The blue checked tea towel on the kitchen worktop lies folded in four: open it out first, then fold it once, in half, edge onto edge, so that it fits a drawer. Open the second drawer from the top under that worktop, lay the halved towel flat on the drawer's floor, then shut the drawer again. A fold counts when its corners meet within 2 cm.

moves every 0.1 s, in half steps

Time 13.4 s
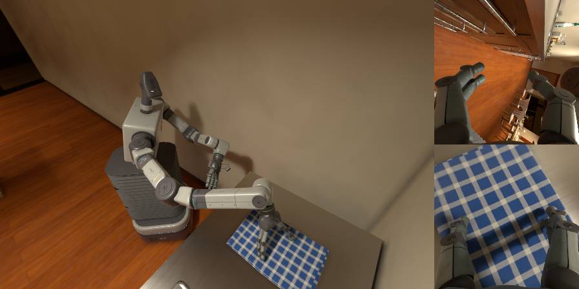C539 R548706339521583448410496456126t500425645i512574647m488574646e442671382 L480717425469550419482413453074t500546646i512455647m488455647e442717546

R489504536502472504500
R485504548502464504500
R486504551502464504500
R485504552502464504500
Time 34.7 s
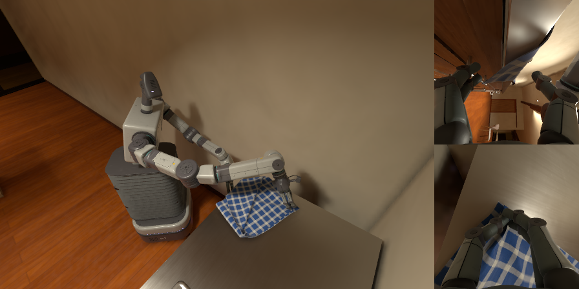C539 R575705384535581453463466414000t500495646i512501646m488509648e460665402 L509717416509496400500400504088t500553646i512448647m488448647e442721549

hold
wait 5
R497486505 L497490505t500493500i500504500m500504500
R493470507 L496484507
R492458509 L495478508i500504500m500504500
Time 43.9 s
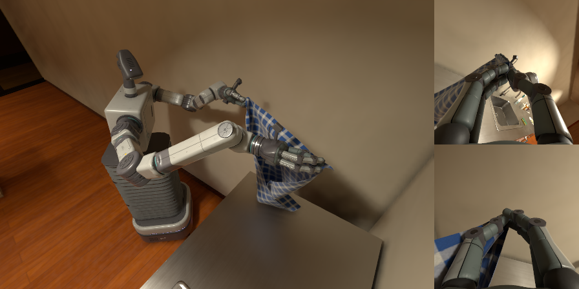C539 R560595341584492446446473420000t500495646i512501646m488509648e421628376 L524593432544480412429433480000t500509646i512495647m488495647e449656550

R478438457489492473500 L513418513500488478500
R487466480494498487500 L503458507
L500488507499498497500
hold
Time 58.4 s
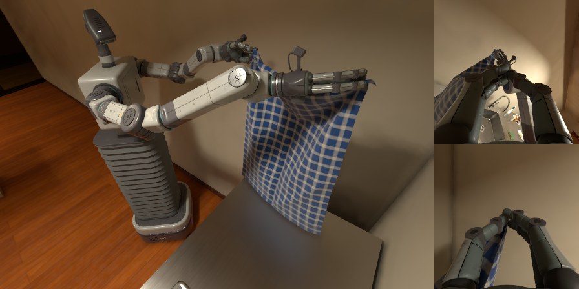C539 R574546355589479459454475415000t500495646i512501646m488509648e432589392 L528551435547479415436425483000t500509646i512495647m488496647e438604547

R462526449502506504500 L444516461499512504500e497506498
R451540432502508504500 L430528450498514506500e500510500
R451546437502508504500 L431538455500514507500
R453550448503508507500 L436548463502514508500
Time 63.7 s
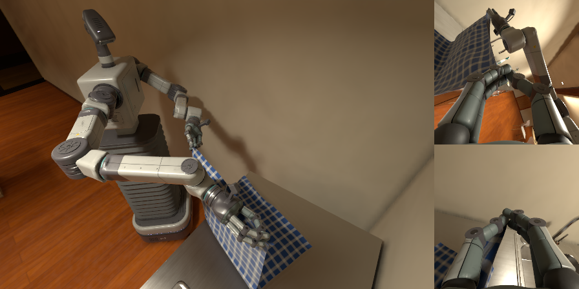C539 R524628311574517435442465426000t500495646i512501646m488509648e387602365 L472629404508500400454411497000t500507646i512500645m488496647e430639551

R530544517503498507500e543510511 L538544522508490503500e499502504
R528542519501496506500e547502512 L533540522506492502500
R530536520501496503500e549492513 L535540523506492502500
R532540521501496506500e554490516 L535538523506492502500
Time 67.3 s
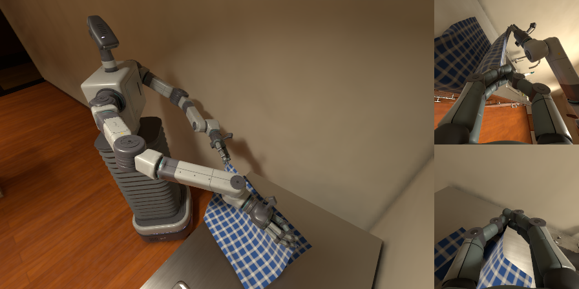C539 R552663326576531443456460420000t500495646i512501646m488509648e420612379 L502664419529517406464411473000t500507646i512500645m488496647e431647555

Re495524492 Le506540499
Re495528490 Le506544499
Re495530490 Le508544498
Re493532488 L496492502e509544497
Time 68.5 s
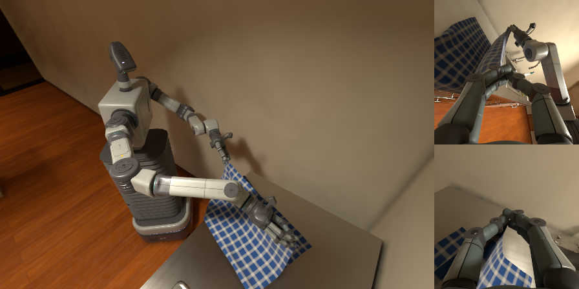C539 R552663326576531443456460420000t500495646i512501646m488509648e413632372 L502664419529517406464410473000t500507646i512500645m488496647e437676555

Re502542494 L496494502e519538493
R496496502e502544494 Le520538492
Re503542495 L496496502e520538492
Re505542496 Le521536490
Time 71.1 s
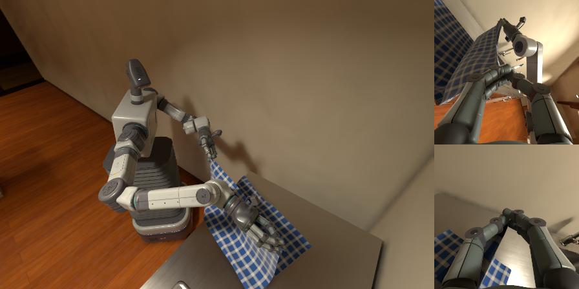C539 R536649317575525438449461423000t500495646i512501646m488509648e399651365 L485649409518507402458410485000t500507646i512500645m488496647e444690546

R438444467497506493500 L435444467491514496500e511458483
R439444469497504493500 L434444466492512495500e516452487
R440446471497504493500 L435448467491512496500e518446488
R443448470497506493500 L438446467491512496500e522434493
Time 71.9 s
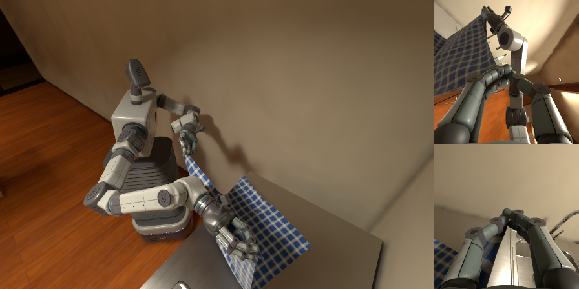C539 R516632305573517434442463427000t500495646i512501646m488509648e386653364 L464631398503497400453412501000t500507646i512500645m488496647e449672544

R538538522501498506500 L533538522508490503500
R548548529502496508500 L542548527508490503500e497532512
R545548530502496508500 L545550530509490501500e492540509
R544550528503496509500 L544550528509490501500e492536509
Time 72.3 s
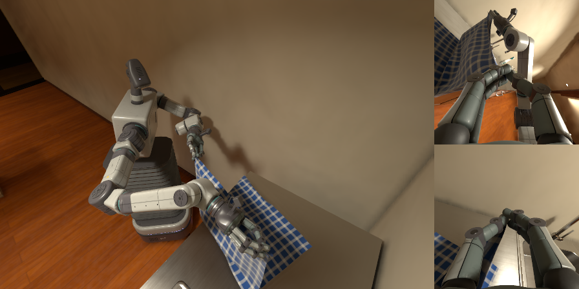C539 R525641310573522435446461426000t500495646i512501646m488509648e391652364 L473641402510503401454411493000t500507646i512500645m488496647e448679546

R542548527503496509500 L542548527509490501500
R544546528502496508500 L544548528510490499500
R545550530502496508500 L545550530511488502500
R545550530505496508500 L545550530511488502500
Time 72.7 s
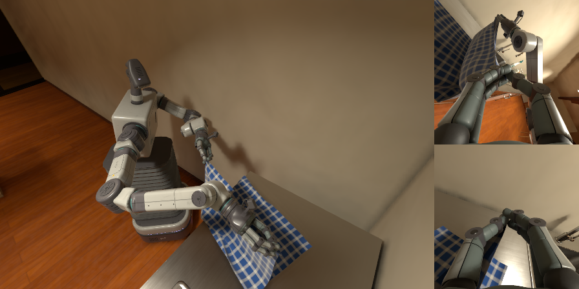C539 R534652315573528438450459423000t500495646i512501646m488509648e398651365 L482651407517510402456412484000t500507646i512500645m488496647e448684550

R546550528505496508500 L545550530511488502500
R545548527502496508500 L544550528511490502500
R544548528502496508500 L542550527509490501500
R544546528503496509500 L542548527509490501500e488528500
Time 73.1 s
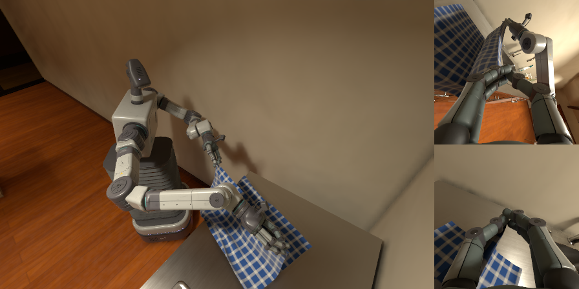C539 R544664321573534440455458421000t500495646i512501646m488509648e407651367 L493663413525517405459413474000t500507646i512500645m488496647e448688554

R544546528503496509500 L542548527511490502500e484530495
R538542525503496507500 L538542525511490502500e492516497
R533536522501496506500 L534538525512490503500
R529534521499496504500e541496517 L529536521512490503500
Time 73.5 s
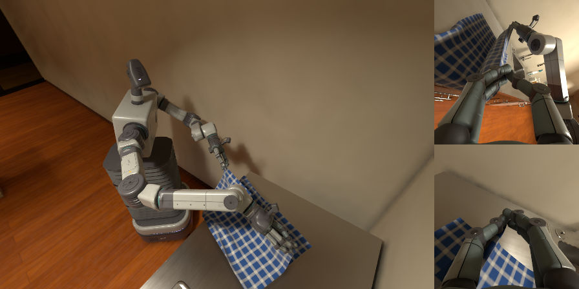C539 R553673325573539443459458419000t500495646i512501646m488509648e416651370 L501673418531525408462414465000t500507646i512500645m488496647e446692554

R527532520499496504500 L529534521511490505500
R529530521499496504500 L532534521511490505500
R528536519500496507500 L533536522511490505500
R530534520500496507500 L532534521512490503500
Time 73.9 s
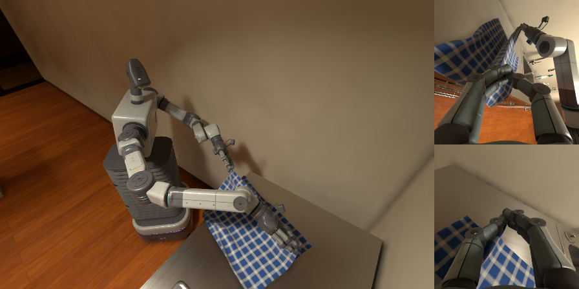C539 R560681329573542445463456418000t500495646i512501646m488509648e423651374 L508681422536533413468416456000t500507646i512500645m488496647e446692554

R526532519 L527532520511490502500
R516516515501498503500 L516520513506494502500
hold
R496494502 L496496502
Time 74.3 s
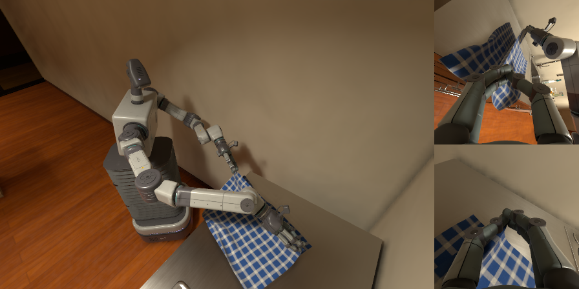C539 R564686332572544446466455417000t500495646i512501646m488509648e427652376 L513686424539538416471418450000t500507646i512500645m488496647e445692554

hold
hold
hold
hold
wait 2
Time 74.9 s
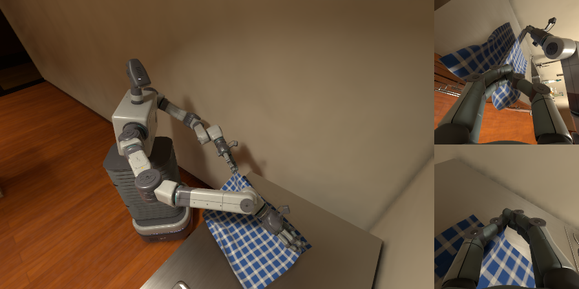C539 R564686332572544446466455417000t500495646i512501646m488509648e427652376 L513686424539538416471418450000t500507646i512500645m488496647e445692554

R503506507505504496500 L508508510503498499500e506492502
R508520513510506495500 L518520516507498497500
R513528516513508494500 L527526520508496498500
R515526517514508493500 L526524519508496498500
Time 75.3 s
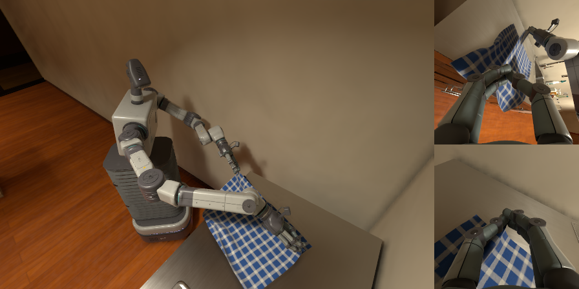C539 R566690333571545447462461416000t500495646i512501646m488509648e430653378 L516690427541540418471421447000t500507646i512500645m488496647e446692556

R512524515514508493500 L522524517508498495500
R511524517514508493500 L523526520508498495500
R512524515517510492500 L523526520509496497500
R512526515517510492500 L521526519509496497500
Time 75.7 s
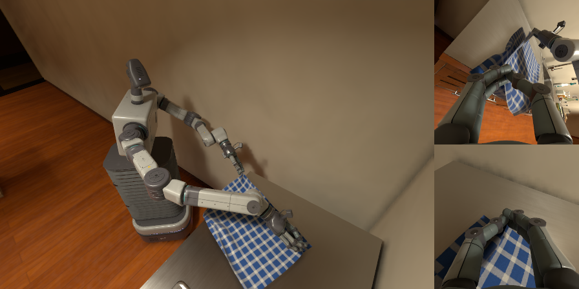C539 R569696336570547447455473415000t500495646i512501646m488509648e434655381 L522696430543544422471425441000t500507646i512500645m488496647e447691556

R508524513513508494500 L521528516507498497500e506492499
R508524513510506495500 L518528516504498498500
R505522510510506495500 L516526515503498499500
R502516508508504495500 L510522511503498499500
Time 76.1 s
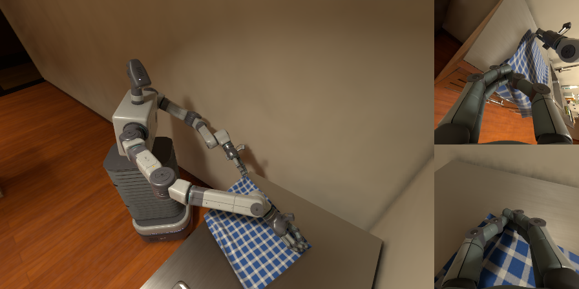C539 R572702338570549448449483416000t500495646i512501646m488509648e438657383 L526702433545546424471427438000t500507646i512500645m488496647e447692557

R498508506504502498500 L503512507
R497500505501502498500
L498496503
R496494502500500500500
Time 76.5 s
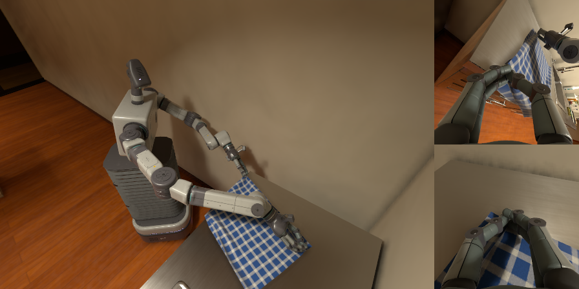C539 R572704338569550448448485416000t500495646i512501646m488509648e438658384 L527704434546547425471428437000t500507646i512500645m488496647e447692557

R496494502
hold
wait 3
L499496502
hold
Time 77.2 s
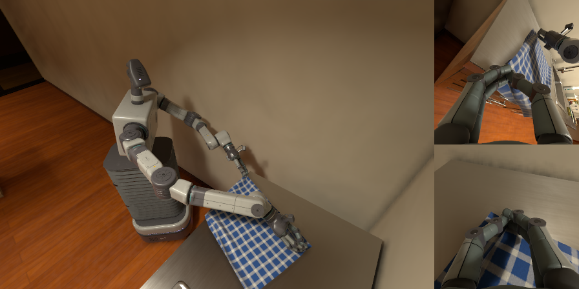C539 R572704338569550448448485416000t500495646i512501646m488509648e438658384 L527704434546547425471428437000t500507646i512500645m488496647e447692557

hold
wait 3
Rt500509495i500495497m500489495 L496494502t500491495i500504498m500508496
R495494504t500496498i500508500m500501498 Lt500500498i500494500m500498498
R495492504t500485499i500517500m500514499 L496492502t500511500i500486501m500488500
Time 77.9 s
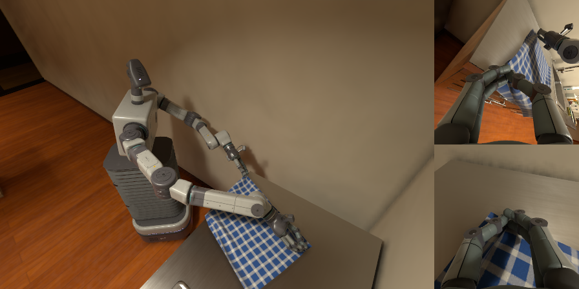C539 R572704338569550448448485416000t500494645i512504646m488509647e438658384 L527704434546547425471428437000t500507645i512497645m488494646e447692557

Rt500480500i500521500m500520499 L498492503t500514500i500482501m500485500
Rt500480501i500520501 L499490502t500513501m500486501
R498494503i500513500 L496492502m500493500
Ri500507500 L492492505t500502500i500496500
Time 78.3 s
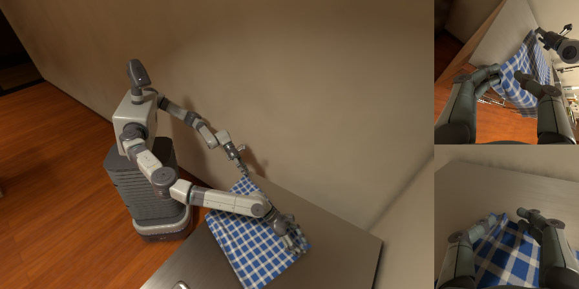C539 R572703338569550448448485416038t500472646i512526647m488527647e438657384 L527703434546547425471428437023t500521645i512481646m488480647e447691557

R495490504 L486494510
R492480505 L480492513
R490468508 L472490513
R489462510 L468488512
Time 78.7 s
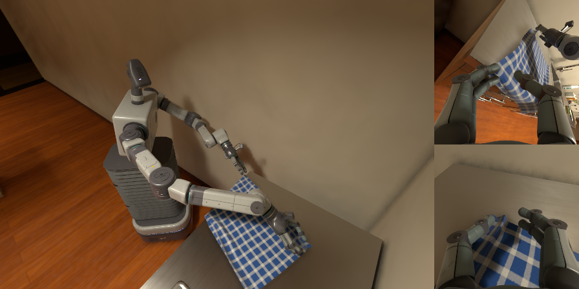C539 R571700339569550448448485416040t500471646i512528647m488528647e437656383 L523702436546547425471428437024t500521645i512480646m488480647e446694560

R488462511 L469490515e486524503
R484462513 L470488514e483526501
R479462517 L471488512e483526496
R478460519 L477486509e488518492
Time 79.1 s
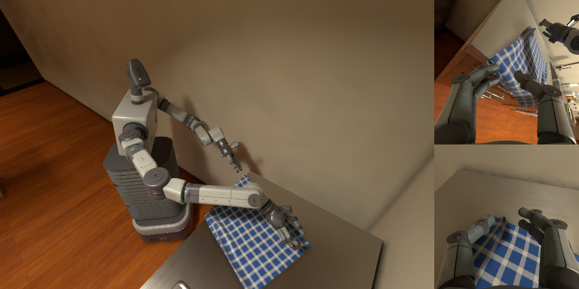C539 R568693341570550448448485416040t500471646i512528647m488528647e433654380 L517700438546547425471428437024t500521645i512480646m488480647e443699561

R478458519 L487484506e492510487
R479458522 L493478503e498500489
R478462519 L493480503e503496492
R485474512 Le503494495
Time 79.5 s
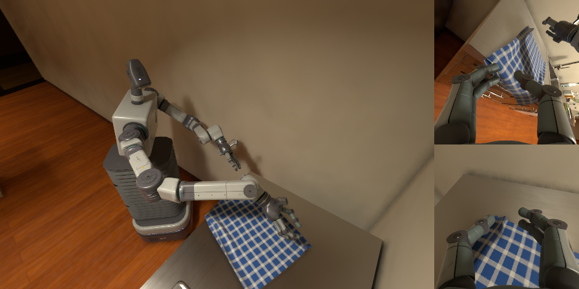C539 R564685344570550448448485416040t500471646i512528647m488528647e429652377 L516697438546547425471428437024t500521645i512480646m488480647e442701560

L496492502
R498496503
hold
R499498502t500503500i500497500m500497500
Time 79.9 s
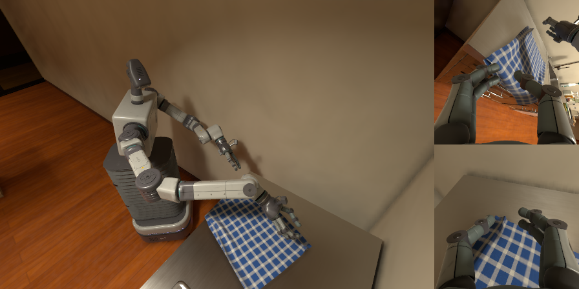C539 R564685345569550448448485416040t500471646i512528647m488528647e428652376 L516697438546547425471428437024t500521645i512480646m488480647e442701560

R508504498503500499500t500506500i500495500m500495500
R519514493507500497500
R524520492509500497500t500506500i500495500m500495500
R525520490508500498500t500506500i500495500m500495500
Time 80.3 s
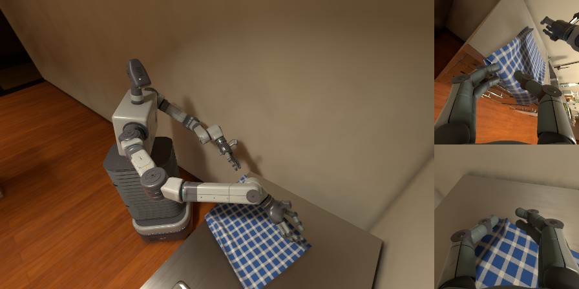C539 R569689343570551451448490415027t500478646i512522647m488523646e432653379 L516697439546547425471428437024t500521645i512480646m488480647e442701561

R524520492508500498500t500506500i500495500m500495500
R524518492508500498500t500506500i500495500m500495500
R523520491508500498500t500505500i500495500m500495500
R523520491508500498500t500505500i500495500m500495500
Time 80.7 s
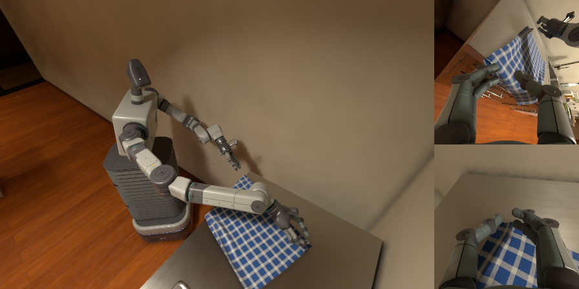C539 R575694341570554454448495415014t500485646i512516647m488517647e439655384 L516697438546547425471428437024t500521645i512480646m488480647e442701560

R515520495t500505500i500495500m500495500
R504518501t500505500i500495500m500495500
R498518503t500505500i500495500m500495500
R495518504t500505500i500495500m500495500
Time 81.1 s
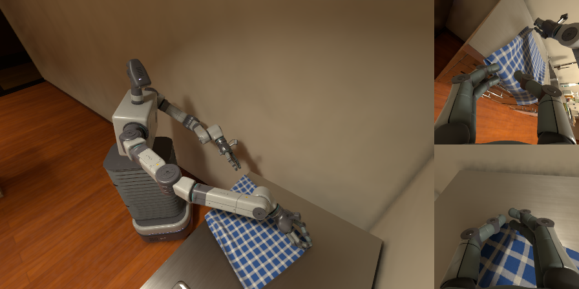C539 R576699340570555455448497415003t500491646i512510647m488511647e443657388 L516697438546547425471428437024t500521645i512480646m488480647e442701560

R498516506t500505500i500495500m500495500
R500512507t500505500i500495500m500495500
R500510507t500506500i500495500m500495500
R500510507t500504500i500495500m500495500
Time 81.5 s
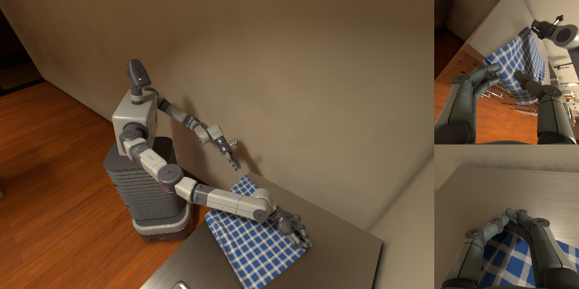C539 R577703341571555455448497415000t500496646i512506647m488506647e444659389 L516697439546547425471428437024t500521645i512480646m488480647e442701560

R499510504i500494500m500494500
R499508504t500504498i500497499m500497499
R497504505t500508496i500494497m500494497
Rt500512494i500491495m500491496
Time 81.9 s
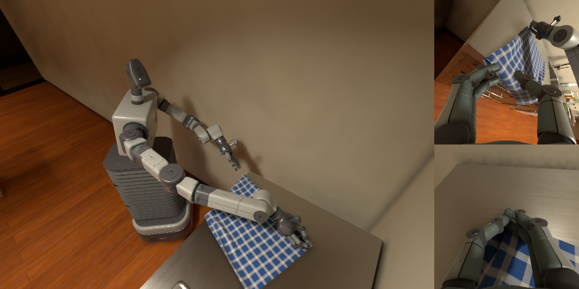C539 R578705341571554455448497415000t500497646i512504647m488505647e445660390 L516697439546547425471428437024t500521645i512480646m488480647e442701560

Rt500513493i500489495m500490495
hold
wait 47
R492474502
R484452499
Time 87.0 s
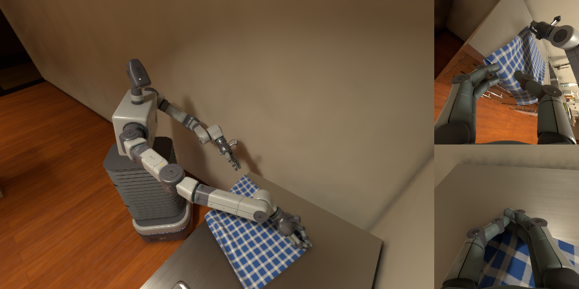C539 R578704341570555455448496415000t500498645i512503647m488504647e445659390 L516697438546547425471428437024t500521645i512480646m488480647e442701560

R461438491502500501500
R433444482503500502500
R409454471504500505500
R395468467506498506500
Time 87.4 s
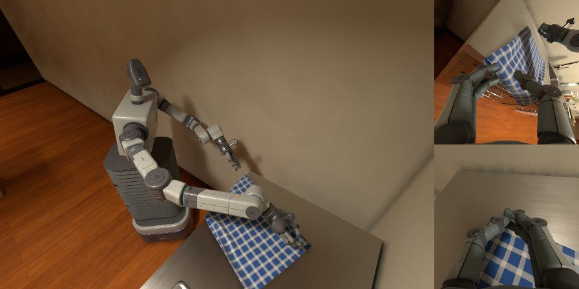C539 R566693337569556455448497415000t500498645i512503647m488504647e431655379 L516696438546547425471428437024t500521645i512480646m488480647e442701560

R392478468506498506500t500497500i500501500m500501500
R390486467505498508500m500501500
R391494469505498508500t500497500
R392502468505498508500t500499499i500500499m500499499
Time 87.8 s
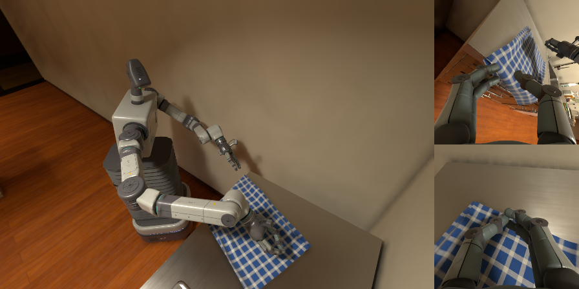C539 R545691330567561458449497414000t500495646i512504647m488505647e411654368 L516697438546547425471428437024t500521645i512480646m488480647e442701561

R389508465505498508500t500501499i500499499m500498499
R394514469505498508500t500503499i500498499m500498499
R404520471506498506500i500497499m500497499
R425528480504498505500i500498499m500498499e447500494
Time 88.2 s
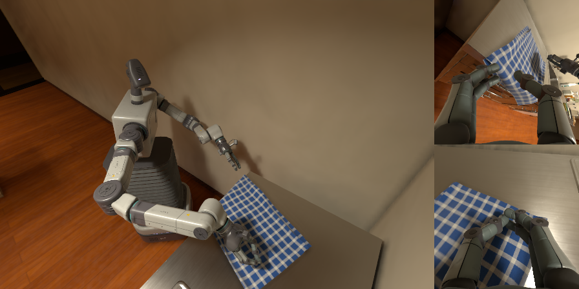C539 R523695323565565461450498413000t500495645i512504646m488504646e392653364 L516697438546547425471428437024t500521645i512480646m488480647e442701561

R452536485502498504500e469504496
R479540496m500499500e491506499
R494534501e507504500
R496528502m500498500
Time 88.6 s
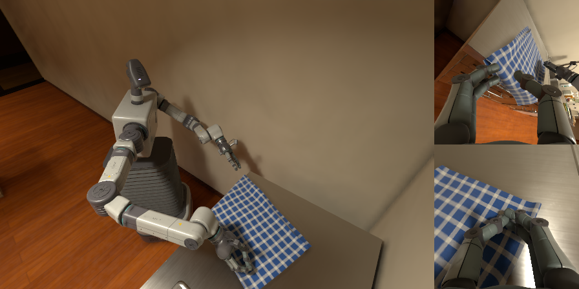C539 R517703321564567462451498413000t500495645i512504646m488504647e387653364 L516696438546547425471428437024t500521645i512480646m488480647e442701561

R496514502t500501499
Rm500498499
Rt500508498i500495499m500495498
Rt500513496i500492497m500492497
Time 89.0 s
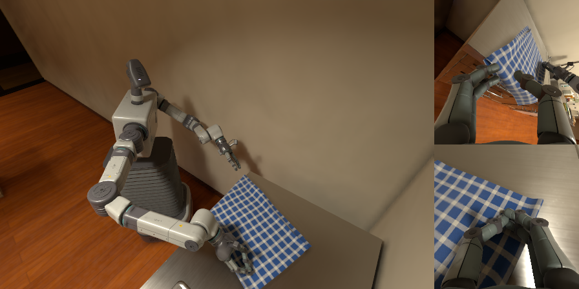C539 R517705321564567462451498413000t500496645i512504646m488503647e387653364 L516697438546547425471428437024t500521645i512480646m488480647e442701560

Rt500514494i500490496m500491496
hold
hold
R501496503
hold
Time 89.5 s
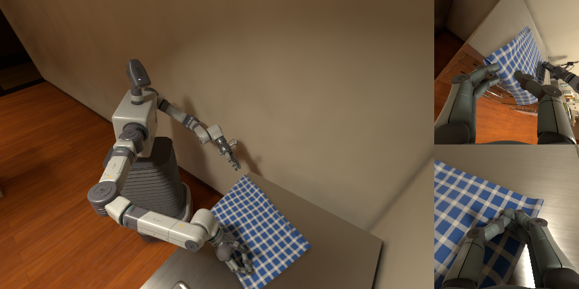C539 R517705321564567462451498413000t500498645i512503647m488504647e388653364 L516697438546547425471428437024t500521645i512480646m488480647e442701561

hold
hold
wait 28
R509496489
R521496475
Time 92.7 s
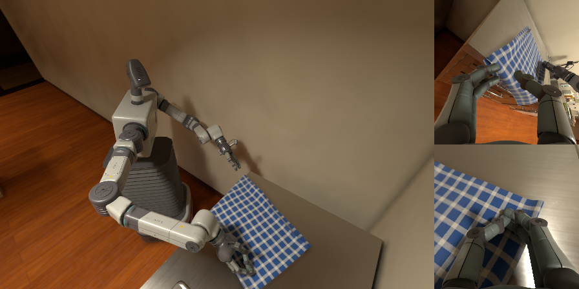C539 R519705319564567462451498413000t500498645i512503647m488503647e389653364 L516697439546547425471428437024t500521645i512480646m488480647e442701561

R528496468
R526496467
R526496467
R525496469
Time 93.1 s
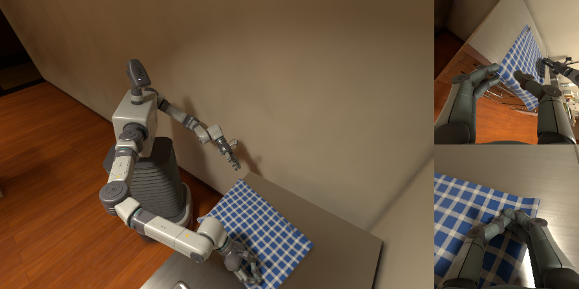C539 R525705312564567462451498413000t500498645i512503647m488503646e397654365 L516697438546547425471428437024t500521645i512480646m488480647e442701560

R515496481
R504496493
hold
hold
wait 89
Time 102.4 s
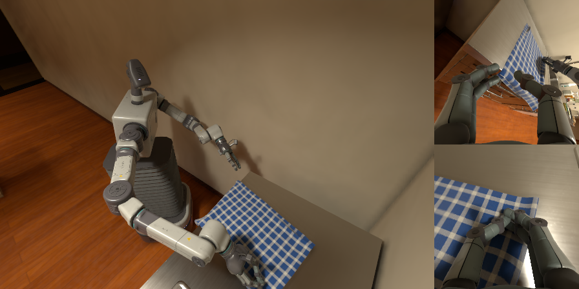C539 R526705310564567462451498413000t500498645i512503647m488503646e400655366 L516697439546547425471428437024t500521645i512480646m488480647e442701561

R510496511
R520496518
R528496523
R526496522
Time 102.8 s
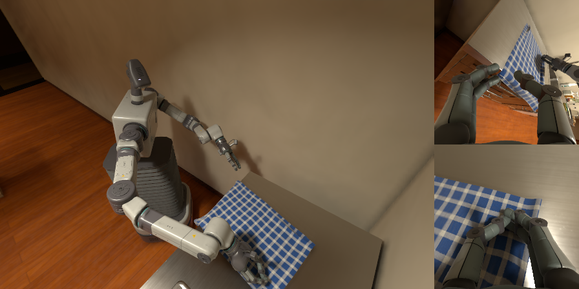C539 R531705313564567462451498413000t500498645i512503647m488503646e403655366 L516697438546547425471428437024t500521645i512480646m488480647e442701560

R525496524
R522496521
R515496514
hold
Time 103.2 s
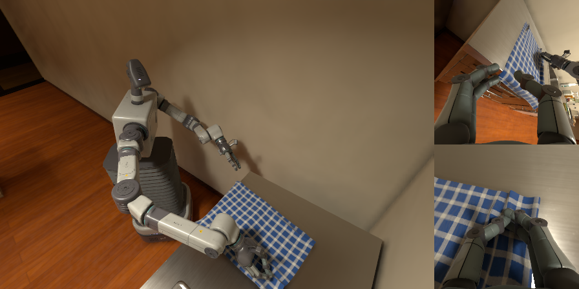C539 R535705316564567462451498413000t500498645i512503647m488503647e407655367 L516697439546547425471428437024t500521645i512480646m488480647e442701561

hold
hold
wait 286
R489496495 L501496496503504495500t500498500i500502500m500502500
R482496488 L503496488507508490500t500495500i500504500m500505500
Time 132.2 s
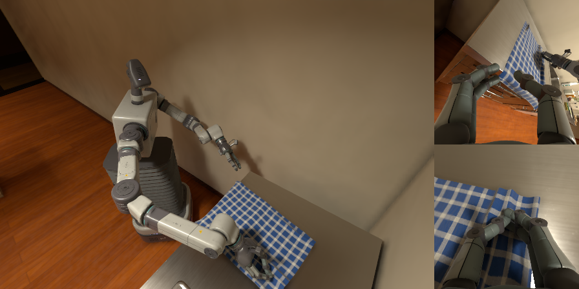C539 R534705315564567462451498413000t500498645i512503647m488503646e407655367 L517697438546547424468429437022t500520645i512481646m488481647e443701560

R477496480 L504496483508510488500i500504500
R479496481 L501498484508510488500t500496500i500504500m500505500
R476496482 L503496485506510487500t500496500i500505500m500505500
R479494484 L503496485506510487500t500496500m500505500
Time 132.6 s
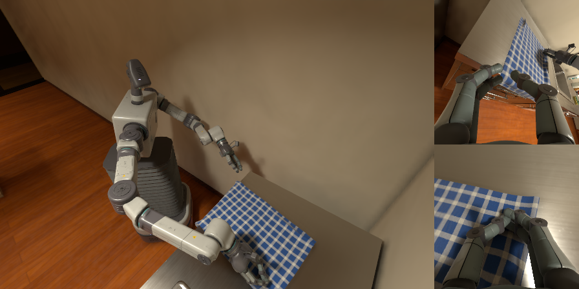C539 R530705311564567462451498413000t500498645i512503647m488503646e404655366 L518697434544547424458436436011t500514645i512486646m488487647e444697558

R485484490 L503494485507510486500t500496500i500505500m500505500
R493472500 L503494485509510487500t500496500i500505500m500505500
R497462512499504494500 L503496485508510488500t500496500i500505500m500505500
R496458521498506489500 L504496486507510486500t500496500i500505500m500505500
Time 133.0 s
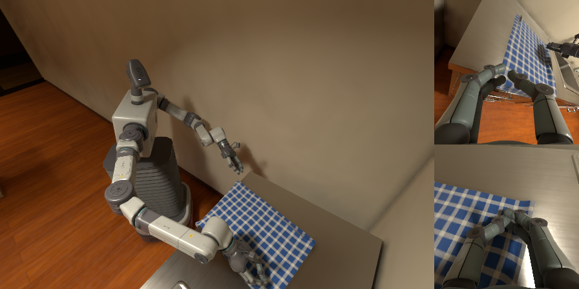C539 R529700311565565461450498414000t500498645i512503647m488503646e402655366 L519696430543547423448444436000t500510645i512491647m488493647e446693556

R494456524498508484500 L502500482510514480500t500496500i500505500m500504500
R494456524500508486500t500496500i500501500m500501500 L501502477514516475500t500499499i500501499m500502499
R496460524500508486500 L500502474515518474500t500495498i500504498m500504498e507464478
R496460524500506486500i500501500m500501500 L500504474514518471500t500492496i500506497m500507497e507464478
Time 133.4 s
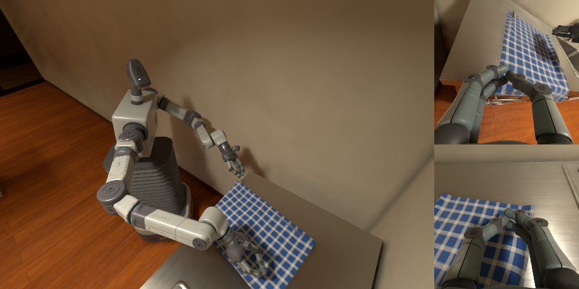C539 R528692315569558457445503417000t500495645i512504647m488504647e396653365 L520697425542547423432460438000t500506644i512495645m488496646e447688553

R495458526500506486500t500500499i500499500m500499500 L500502474514518471500t500490496i500507497m500508497e505466474
R492460526499508487500t500502499i500499499m500499499 L500504474516518472500t500494498i500504499m500505498e503470471
R493466529499508487500i500498499m500498499 L502504475516518472500t500500501i500500501m500501500e502470468
R493472533500506488500 L499504476515518474500e499472468
